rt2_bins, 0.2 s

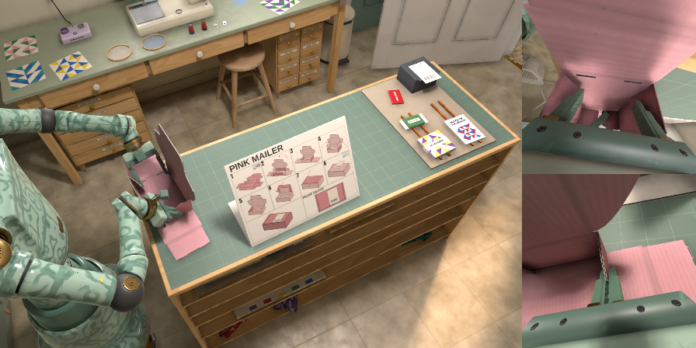R 491 -70 25, 62 6 -78, 10 -100 1, 3. L 464 109 31, 12 -67 -74, 99 7 10, 86. Base. Camera 466 -852 1220, 24 54 -81, 89 -45 -4

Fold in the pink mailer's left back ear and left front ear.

0 128 128 128 128 128 128 255 127 127 128 128 128 128 49 128 128 128
